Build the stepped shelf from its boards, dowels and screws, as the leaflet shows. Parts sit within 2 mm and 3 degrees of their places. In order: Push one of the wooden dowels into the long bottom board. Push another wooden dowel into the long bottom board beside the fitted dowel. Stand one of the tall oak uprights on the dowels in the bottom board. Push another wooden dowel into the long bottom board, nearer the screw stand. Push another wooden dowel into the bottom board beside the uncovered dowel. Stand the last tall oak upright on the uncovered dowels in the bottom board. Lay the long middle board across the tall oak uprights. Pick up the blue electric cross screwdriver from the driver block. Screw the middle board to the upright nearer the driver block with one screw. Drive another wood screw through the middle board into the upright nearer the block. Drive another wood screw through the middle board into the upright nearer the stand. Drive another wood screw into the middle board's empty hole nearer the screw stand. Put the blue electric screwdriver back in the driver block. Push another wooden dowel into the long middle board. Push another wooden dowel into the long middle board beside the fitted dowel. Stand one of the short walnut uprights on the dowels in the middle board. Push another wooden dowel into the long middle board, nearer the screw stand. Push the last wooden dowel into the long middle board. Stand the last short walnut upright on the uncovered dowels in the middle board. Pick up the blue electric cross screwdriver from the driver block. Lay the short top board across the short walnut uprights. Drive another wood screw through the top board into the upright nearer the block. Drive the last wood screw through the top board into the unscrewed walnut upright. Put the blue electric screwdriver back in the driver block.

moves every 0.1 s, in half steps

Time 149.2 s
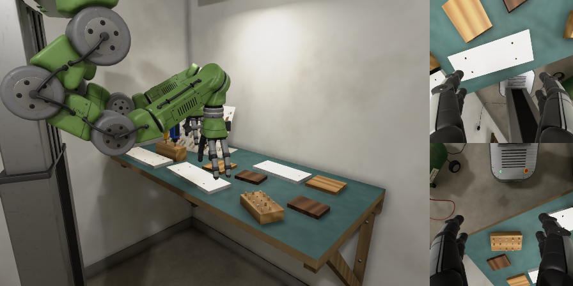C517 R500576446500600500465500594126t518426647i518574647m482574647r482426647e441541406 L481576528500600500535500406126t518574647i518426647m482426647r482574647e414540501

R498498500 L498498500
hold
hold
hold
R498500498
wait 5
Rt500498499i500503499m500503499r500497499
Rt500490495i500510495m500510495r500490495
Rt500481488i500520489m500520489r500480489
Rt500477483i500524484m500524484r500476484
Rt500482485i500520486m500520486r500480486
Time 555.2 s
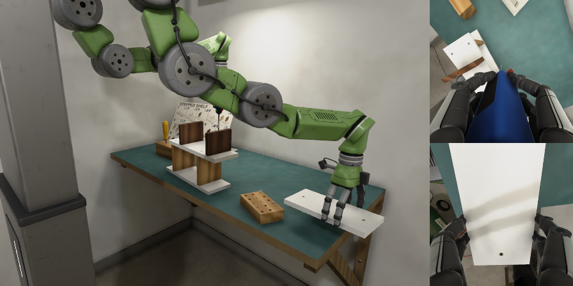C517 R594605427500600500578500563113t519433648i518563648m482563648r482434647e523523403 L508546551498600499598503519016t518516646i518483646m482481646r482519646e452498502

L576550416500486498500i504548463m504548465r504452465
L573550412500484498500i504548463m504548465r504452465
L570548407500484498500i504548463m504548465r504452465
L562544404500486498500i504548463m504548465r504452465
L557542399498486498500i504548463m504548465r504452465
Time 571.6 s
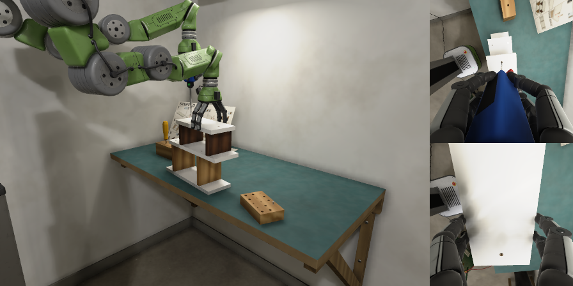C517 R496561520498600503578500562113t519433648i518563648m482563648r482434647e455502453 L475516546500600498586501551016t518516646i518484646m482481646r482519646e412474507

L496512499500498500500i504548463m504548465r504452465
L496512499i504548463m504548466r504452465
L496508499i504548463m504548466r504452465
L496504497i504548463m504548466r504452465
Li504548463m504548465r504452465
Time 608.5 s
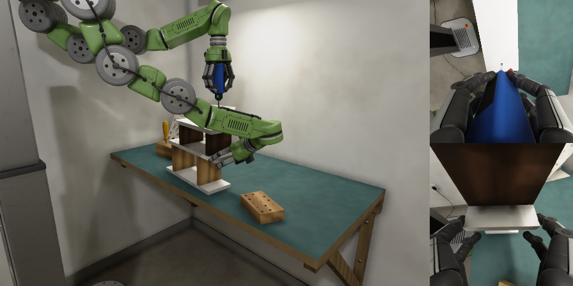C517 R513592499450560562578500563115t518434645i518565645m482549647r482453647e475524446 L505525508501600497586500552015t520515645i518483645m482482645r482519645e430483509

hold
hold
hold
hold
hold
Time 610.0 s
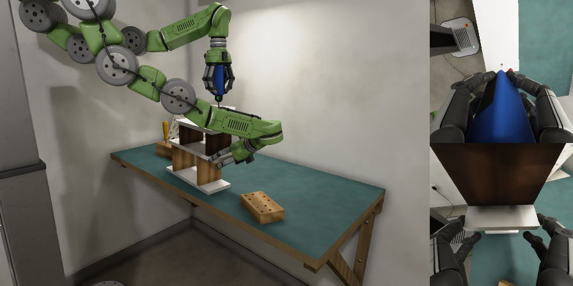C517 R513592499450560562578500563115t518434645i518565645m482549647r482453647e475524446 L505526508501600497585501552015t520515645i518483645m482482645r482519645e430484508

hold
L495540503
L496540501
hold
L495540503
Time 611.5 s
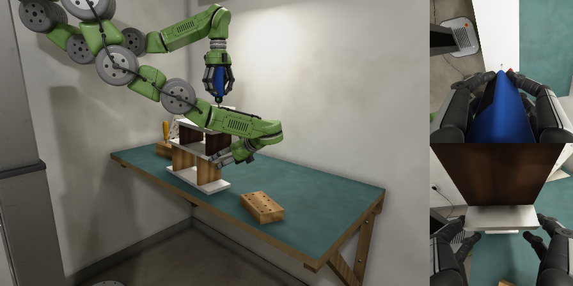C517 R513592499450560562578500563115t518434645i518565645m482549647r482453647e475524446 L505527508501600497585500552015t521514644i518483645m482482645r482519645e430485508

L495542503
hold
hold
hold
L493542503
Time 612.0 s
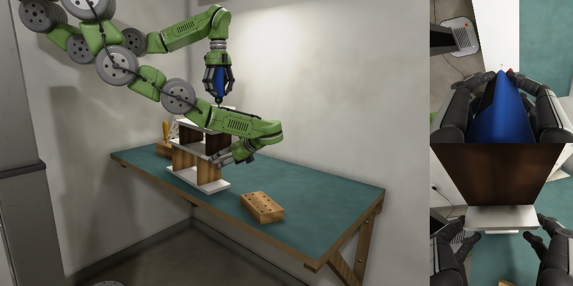C517 R513592499450560562578500563115t518434645i518565645m482549647r482453647e475524446 L505528508501600497585501553015t521514644i518483645m482482645r482518645e430485509

hold
hold
L496542501
hold
hold
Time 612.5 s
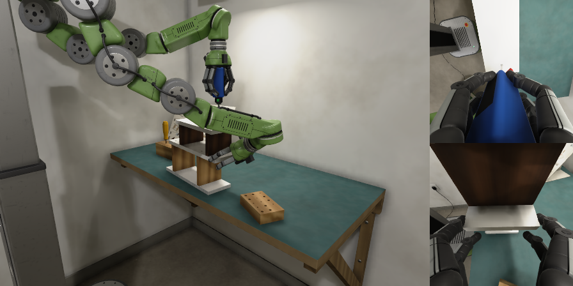C517 R513592499450560562578500563115t518434645i518565645m482549647r482453647e475524446 L505528508501600497585501553015t521514644i518483645m482482645r482519645e430486509

hold
hold
L493542503
hold
hold
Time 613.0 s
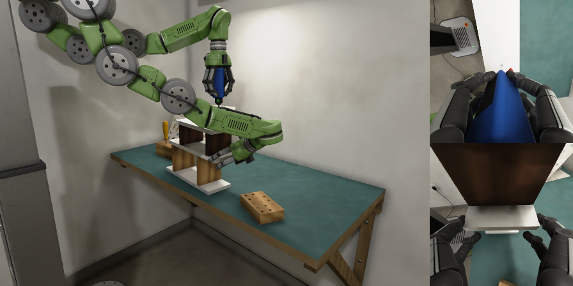C517 R513592499450560562578500563115t518434645i518565645m482549647r482453647e475524446 L505528508501600497585501553015t521514644i518483645m482482645r482519645e430486508

L495542503
hold
hold
hold
hold
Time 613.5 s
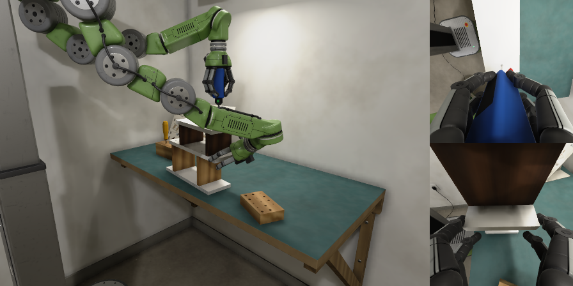C517 R513592499450560562578500563115t518434645i518565645m482549647r482453647e475524446 L505529508501600497585501553015t521514644i518483645m482482645r482518645e430486509

L493542503
hold
hold
hold
hold
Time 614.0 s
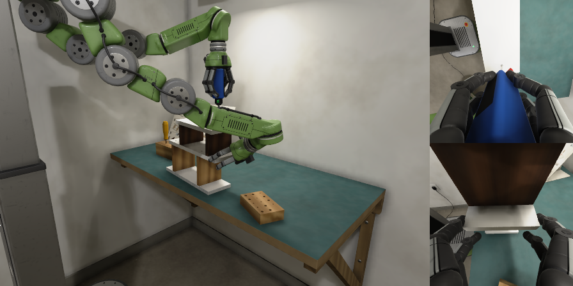C517 R513592499450560562578500563115t518434645i518565645m482549647r482453647e475524446 L505529508501600497585501553015t521514644i518483645m482482645r482519645e430487509

L495542503
hold
hold
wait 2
L494534501
L496526501
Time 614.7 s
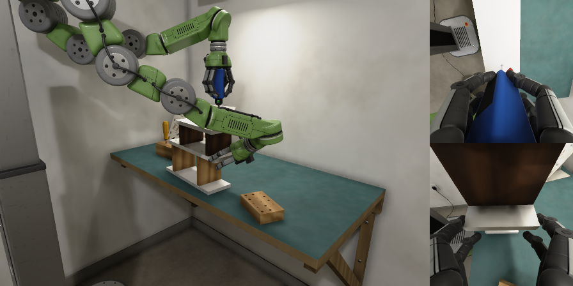C517 R513592499450560562578500563115t518434645i518565645m482549647r482453647e475524446 L505529508501600497585501553015t521514644i518483645m482482645r482518645e430487509

R500498500 L496518501
Rt500508502i500489502 L496508501
R498496498t500503501i500497501 L496500499
R496496497t499500500i500501500 L494492499
Rt500499500i500502500m500502500r500498500 L494488499
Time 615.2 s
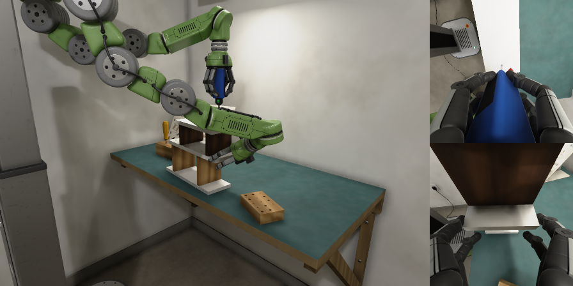C517 R513592499450560562578500563118t518432645i518566645m482549647r482453647e474525446 L505528508500600497585502552015t521514644i518483646m482482645r482518645e430486508

Rt500499500i500502500m500503500r500497500 L496482501
Rt500498500i500503500m500504500r500496500 L497474514502504500500
Rt500497500i500505500m500508500r500492500 L498470532502506500500
Rt500495501i500508501m500516500r500482500 L503472560500508500500
Rt500493500i500511498m500520500r500478500 L507476583500510500500
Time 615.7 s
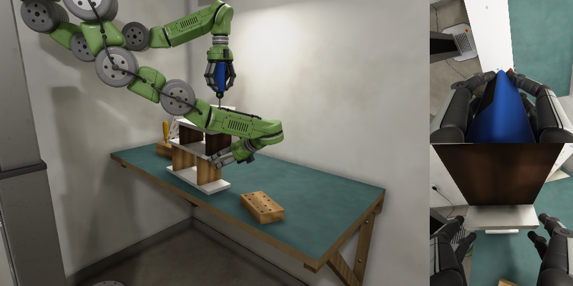C517 R513591498450560562578500563126t518426645i518575645m482562648r482439647e474524446 L506523517499600498588502548015t521514644i518483646m482482645r482518645e431480511

R498496498t500489497i500512495m500521497r500478497 L504484602500512500500
R501492492t500493498i500507496 L496496609500512498500
R507484485t500498499i500503498m500506497r500493497 L480512606502514498500
R512478480t500502501i500498501 L463528599502514500500
R516474468i500496502m500501499 L449544590500514500500
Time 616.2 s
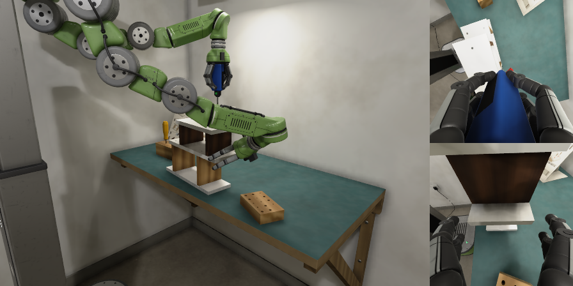C517 R516588495450560562578500563126t518420643i518582642m482578644r482421644e475523445 L503526544499600498593502536015t521514644i518483646m482482645r482518645e431478525

R521476455 L441550589500514498500
R523480439t500501500 L435554586502516500500
R524486425i500499501 L433554585502516500500
R523492417 L432556583500514500500
R521498418 L430556583500514500500
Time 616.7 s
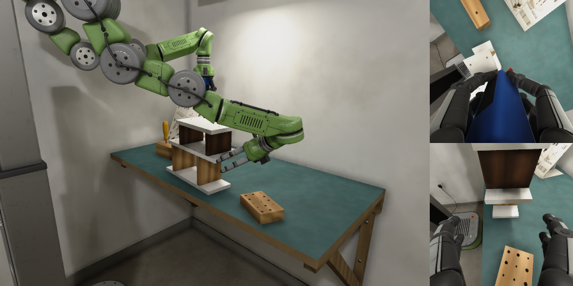C517 R523585477450560562578500563126t518421644i518579644m482579644r482421644e482518438 L487541567499600498597501523015t521514644i518483646m482482645r482518645e419491535

R514498437e525490474 L428554580500514500500
R507498461 L426552580500514500500
R499498482 L422554579500516502500
L421554577502516500500
L419554575502514500500
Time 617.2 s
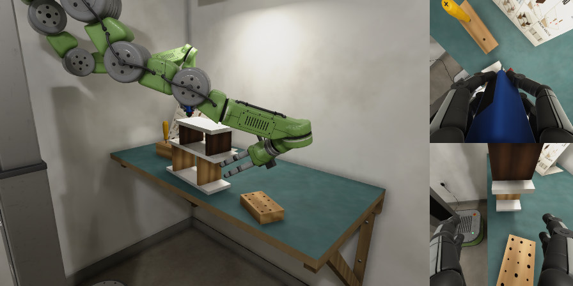C517 R525585470450560562578500563126t518421644i518579644m482579644r482421644e485516434 L468557588499600498600501510015t521514644i518483646m482482645r482518645e407502543

L420552571500514500500
L423552567500514500500
R498498500 L428552560500512500500
L438548548500510500500
L455538534500508500500
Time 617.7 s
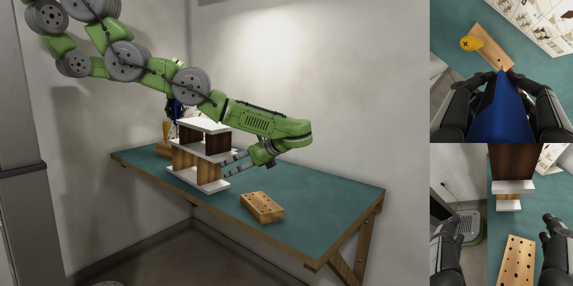C517 R525585470450560562578500563126t518421644i518579644m482579644r482421644e486516434 L450570604499600498600501498015t521514644i518483646m482482645r482518645e397509549

L472526517
L487514506502502500500
L496506499
hold
hold
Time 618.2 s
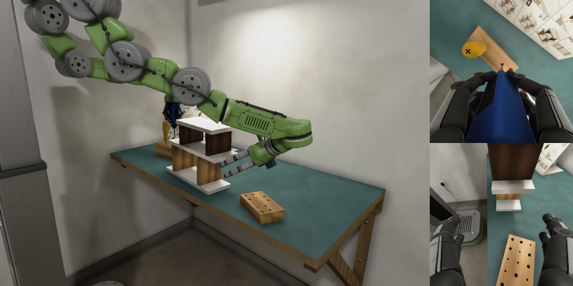C517 R525585470450560562578500563126t518421644i518579644m482579644r482421644e486516434 L448574605498600498600502497015t521514644i518483646m482482645r482518645e396511550

L496496499
hold
L496500499
L496502499
L498508500498502500500
L498512500
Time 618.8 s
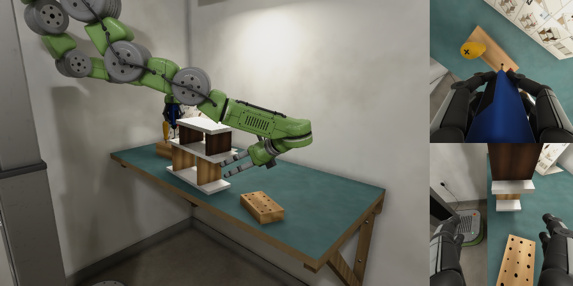C517 R525585470450560562578500563126t518421644i518579644m482579644r482421644e486516434 L448576605498600497600502496015t521514644i518483646m482482645r482518645e396511550

L496520499
L496526499500502498500
L496534497
L496542499
L496544499
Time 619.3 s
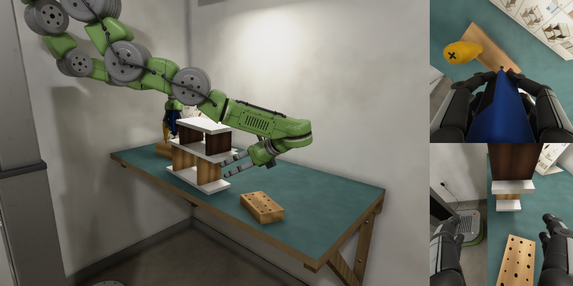C517 R525585470450560562578500563126t518421644i518579644m482579644r482421644e486516434 L448585605499600497600501495015t521514644i518483646m482482645r482518645e396514550

L496544499
L498536498
L496526499
L496514499
L496504499
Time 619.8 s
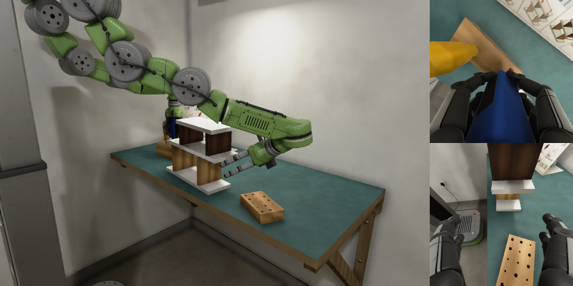C517 R525585470450560562578500563126t518421644i518579644m482579644r482421644e486516434 L448594605499600497600501495015t521514644i518483646m482482645r482518645e396516551

hold
hold
L498498500
Lt498474486i500539477m500538477r500462478
Lt499491497i500515495m500515495r500485495
Lt500501500i500500501m500500501r500500501
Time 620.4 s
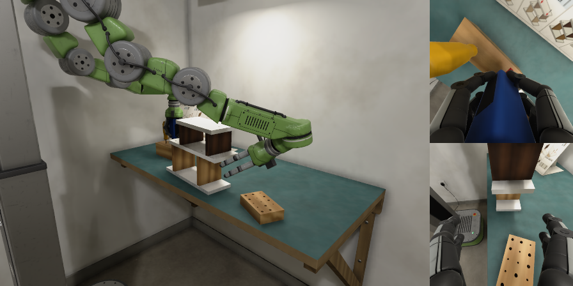C517 R525585470450560562578500563126t518421644i518579644m482579644r482421644e486516434 L448594606499600498600501495017t521516645i518482646m482481646r482519646e397516551

Li500499500m500499500r500501500
Lt500501499i500499499m500499499r500501499
Lt500501499i500499499m500499499r500501499
L496500499t499505500i500494500m500495500r500505500
Lt499514501i500486500m500487500r500513500
Lt498518501i500482500m500483500r500515500
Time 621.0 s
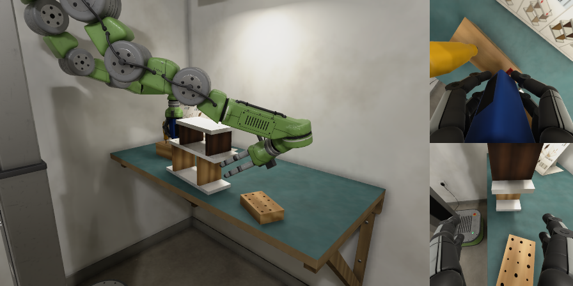C517 R525585470450560562578500563126t518421644i518579644m482579644r482421644e486516434 L448594605499600497600501495038t520526646i518472646m482472646r482529646e397516551

Lt498511501i500489500m500489500r500509500
Li500496500m500497500
Lr500500501
Lr500499501
L496492499i500501500
L496480499
L498464500
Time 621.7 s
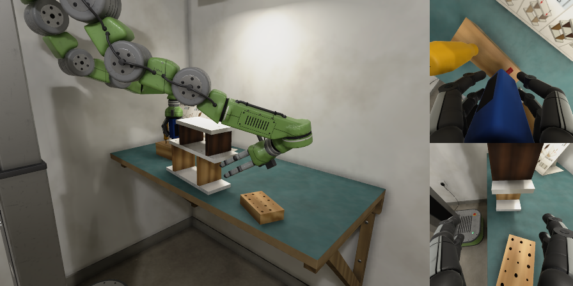C517 R525585470450560562578500563126t518421644i518579644m482579644r482421644e486516434 L448592605499600497600501495053t518534646i518465646m482466646r482534647e396516551

L498450500
L496436497e502476500
L496428499
L498424500
L498424500
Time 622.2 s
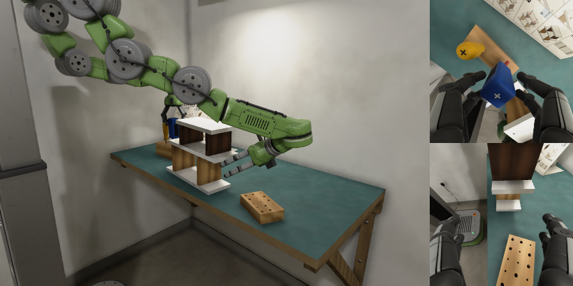C517 R525585470450560562578500563126t518421644i518579644m482579644r482421644e486515434 L448576605499600498600501495052t518534646i518466646m482466646r482534647e395511550

L496422499
L496422499
L496426499
L498432500
L498448500
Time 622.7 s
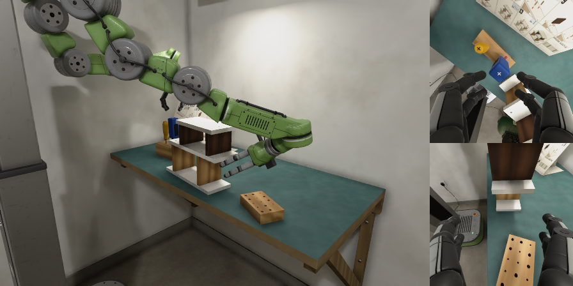C517 R525585470450560562578500563126t518421644i518579644m482579644r482421644e486515434 L448556605499600498600501495052t518534646i518466646m482466646r482534647e396503550

L498464500
L496482499
hold
hold
hold
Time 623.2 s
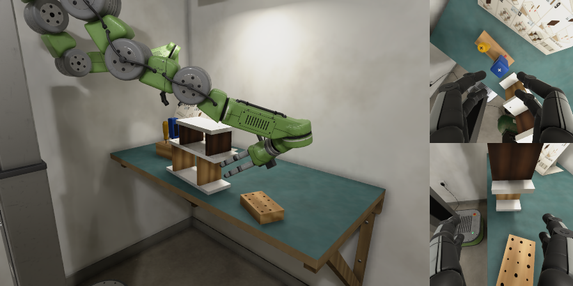C517 R525585470450560562578500563126t518421644i518579644m482579644r482421644e486515434 L448551605499600498600501495052t518534646i518466646m482466646r482534647e396500551

hold
hold
L498500500
hold
hold
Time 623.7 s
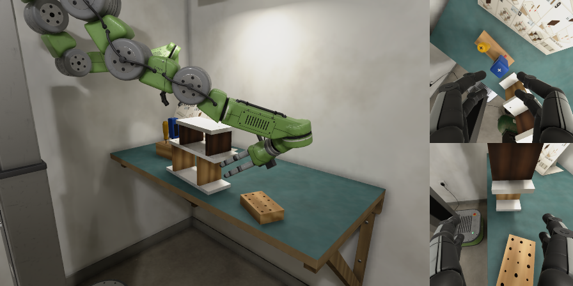C517 R525585470450560562578500563126t518421644i518579644m482579644r482421644e486515434 L448552605499600497600501495052t518534646i518466646m482466646r482534647e396500551

hold
hold
hold
hold
hold
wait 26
done
